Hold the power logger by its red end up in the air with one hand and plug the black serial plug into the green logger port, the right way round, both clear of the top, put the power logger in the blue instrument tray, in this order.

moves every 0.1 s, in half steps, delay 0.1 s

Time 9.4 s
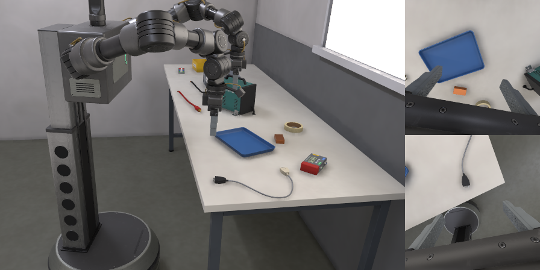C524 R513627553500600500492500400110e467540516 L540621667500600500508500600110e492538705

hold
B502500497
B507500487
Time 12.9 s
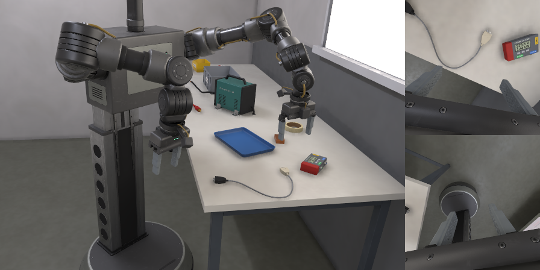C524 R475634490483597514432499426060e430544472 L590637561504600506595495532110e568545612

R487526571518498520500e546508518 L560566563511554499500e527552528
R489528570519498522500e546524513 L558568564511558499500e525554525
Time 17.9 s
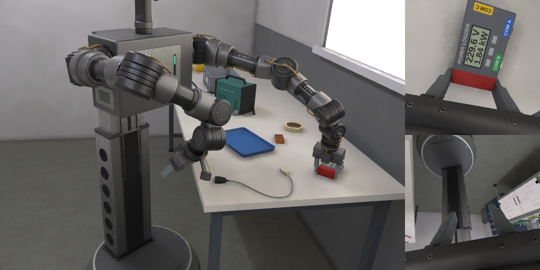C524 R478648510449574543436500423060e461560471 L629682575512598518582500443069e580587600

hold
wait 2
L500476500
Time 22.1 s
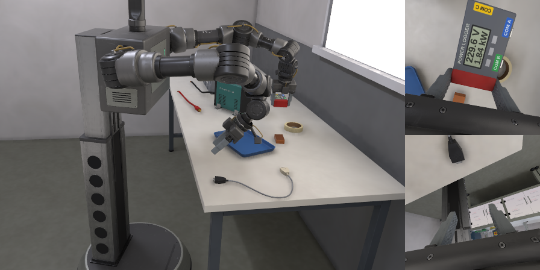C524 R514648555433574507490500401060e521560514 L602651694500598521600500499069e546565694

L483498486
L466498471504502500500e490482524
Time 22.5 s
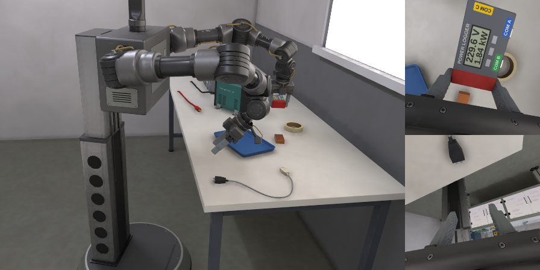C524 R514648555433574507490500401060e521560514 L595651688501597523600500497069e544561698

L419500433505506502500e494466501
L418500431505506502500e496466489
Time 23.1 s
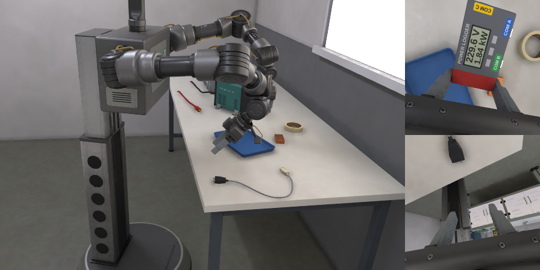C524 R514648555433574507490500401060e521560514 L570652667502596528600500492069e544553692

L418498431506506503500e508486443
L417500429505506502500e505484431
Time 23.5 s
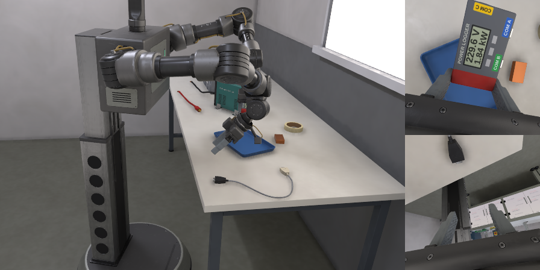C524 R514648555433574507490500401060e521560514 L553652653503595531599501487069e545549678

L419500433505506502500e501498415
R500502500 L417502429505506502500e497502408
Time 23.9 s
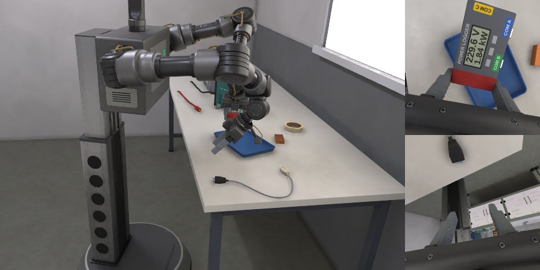C524 R514649556433574507490500401060e522561514 L536653638504594534599502483069e544548659

R512556505500498500500 L419500433505506502500e477498396
R516572507 L419500433505506502500e473504401
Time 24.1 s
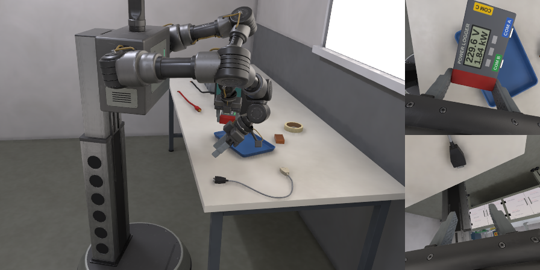C524 R515654556433574506490500400060e523564517 L527653631505593536598503481069e541547648

R518578508 L423500435505504502500
R516574507499498498500 L428502439505504502500
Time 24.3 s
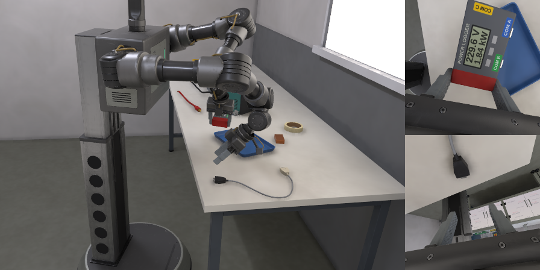C524 R517663557433574506491500400060e524571521 L519653624505592538598503480069e538548638

R513554507 L447500454504504500500
R506534503 L466500471
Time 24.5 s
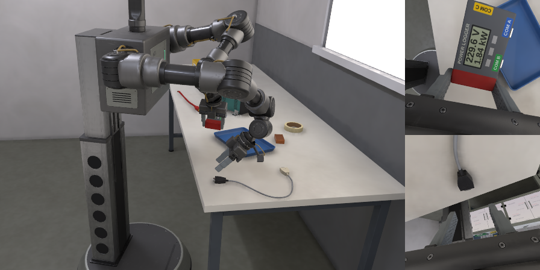C524 R518669557433574505492500400060e525575524 L513653619505592539598504478069e535550630

R504514503 L482500487
L495500498501502502500
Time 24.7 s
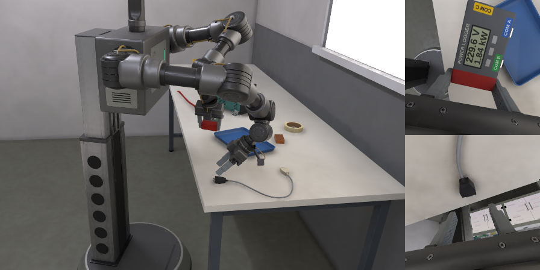C524 R519671558433574505492500400060e526577525 L510653617506592539598503478069e534550628

hold
R500500500 L500498500
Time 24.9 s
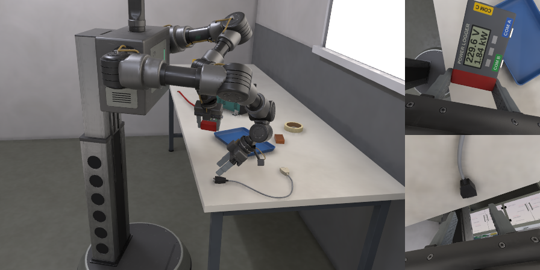C524 R519671558434575505492499400060e526577525 L511653617505592539597504477069e534550628

hold
hold
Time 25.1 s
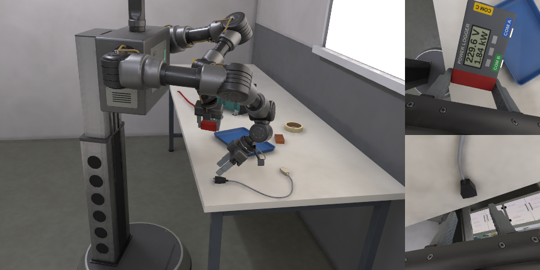C524 R519671558434575505492499400060e526577525 L510653617505592539597504477069e534550628

R500510500
R500520500
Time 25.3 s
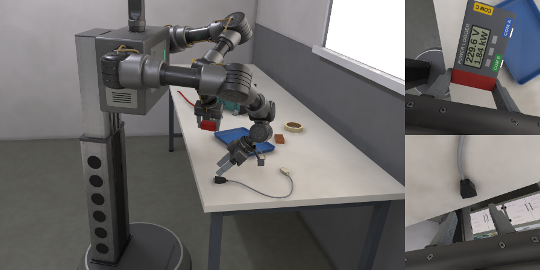C524 R519672558434575505492500400060e526577525 L510653617505592539597504477069e534550628

R501530502503500501500
R503536501503500501491
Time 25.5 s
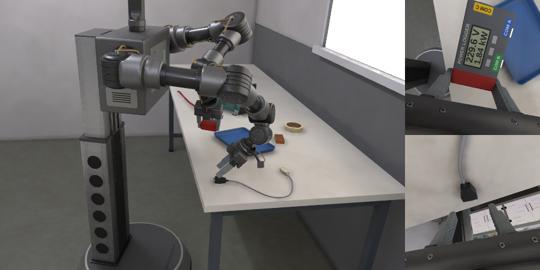C524 R519675558433574506492500400060e526580526 L510653617505592539597504477069e534550628

R500536500
R500530500500500500483
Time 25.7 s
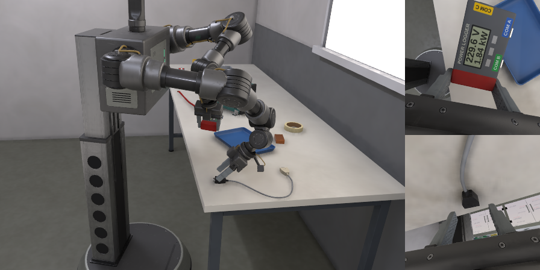C524 R519679558433574506492501400051e526583528 L510653617505592539597504477069e534550628

R500522500
R500514500
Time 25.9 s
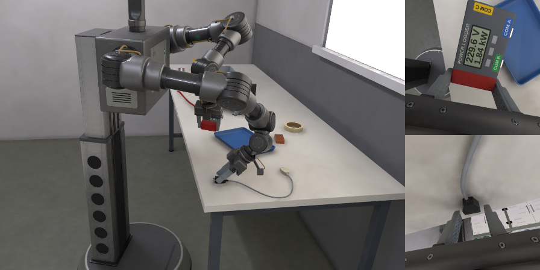C524 R519681558433574506492501400043e526585529 L510653617505592539597504477069e534550628

hold
hold
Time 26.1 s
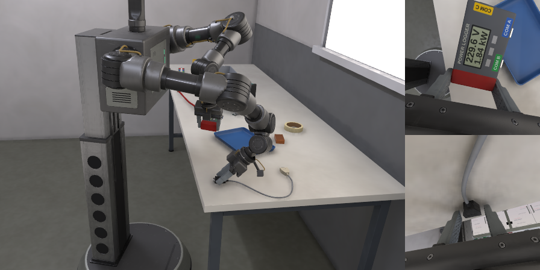C524 R519682558433574506492501400043e526586529 L510653617505592539597504477069e534550628

R500500500500500500460
R500500500500500500460
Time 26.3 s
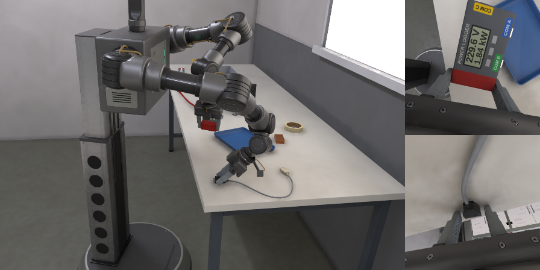C524 R519682558433574506492501400031e526586529 L510653617505592539597504477069e534550628

R500500500499500498469
hold
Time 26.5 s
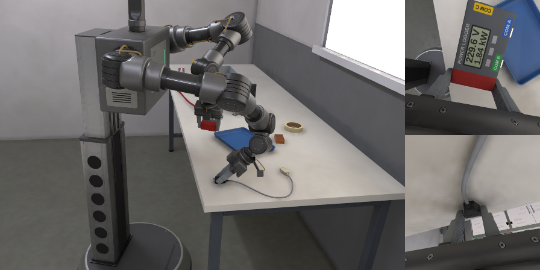C524 R519682558433574506492500400031e526586529 L510653617505592539597504477069e534550628

R500500500500500500500
hold
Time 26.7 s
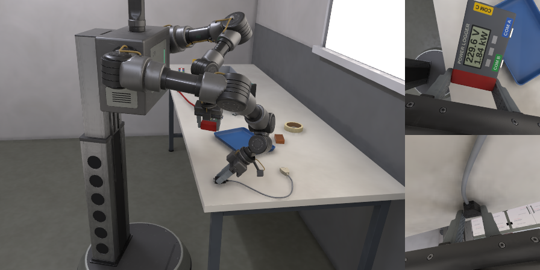C524 R519682558433574506492500400031e526586529 L510653617505592539597504477069e534550628

hold
R498478501 L498498496500498500500
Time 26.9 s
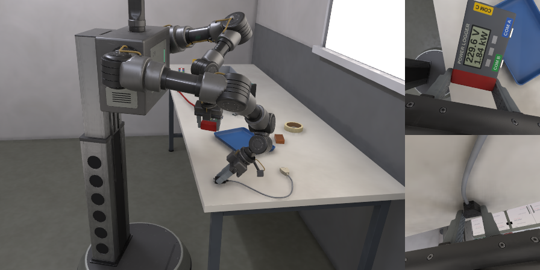C524 R519682558433574506492500400031e526586529 L510653617505592539597504477069e534550628

R498454501 L498498492499498498500
R500426500 L495500487497498499500
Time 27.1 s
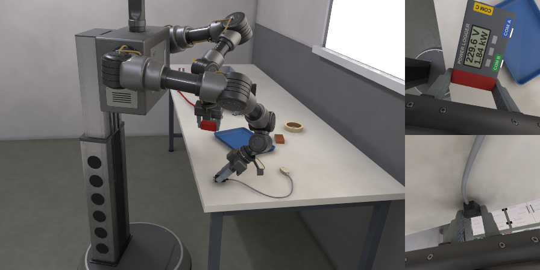C524 R519678558433574506492500400031e526583527 L510653616505592539598504478069e534550628

R500408504 L492500482497498499500
R507406526501502502500 L491500480496496500500
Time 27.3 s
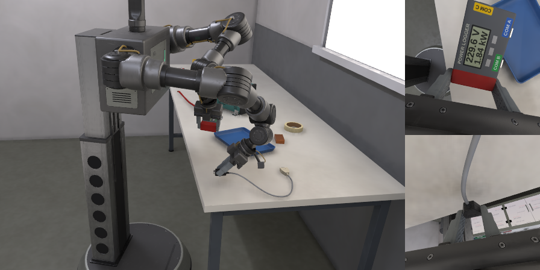C524 R520668558434575506492500400031e525576524 L510654615505593538598504479069e534551627

R512418551503504501500 L492500482
R516440574504504503500e507468542 L495500482496498500500
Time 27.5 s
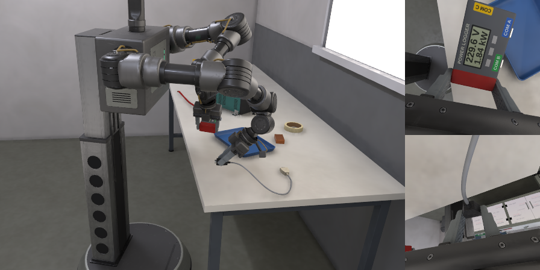C524 R521660563434574507490501400031e525571525 L509654612504593536598503480069e534551626

R520460590505504502500e508484560 L494500481496498500500
R523478599505506502500e507498574 L494502481497496499500
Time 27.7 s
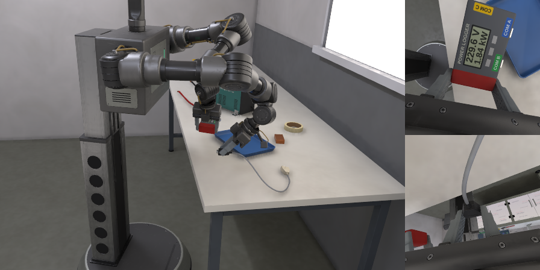C524 R523655572433574510489503401031e526569532 L508654610504594534598503481069e533551626

R524488601505506502500 L492502482497496499500
R523492599504506500500 L492500482495498498500
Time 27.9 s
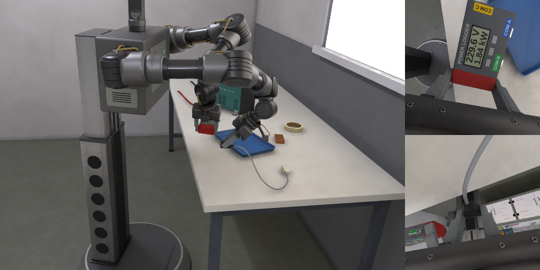C524 R526653583433573512487504401031e527569541 L507654608503594533598503482069e533552625

R523494599506506499500 L492500482496498500500
R520496599506506499500 L492500482497498499500
